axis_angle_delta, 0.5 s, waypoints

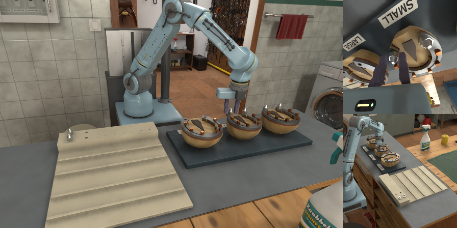R 478 303 122, -1 0 -100, 26 96 0, 28. Base. Camera 1159 -196 486, -85 30 -44, 31 95 3

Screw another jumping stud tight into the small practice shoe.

position: -1.3 -0.4 0.0; rotation: 0.01 0.00 1.00 63.4
base: 0.0 0.0 0.0
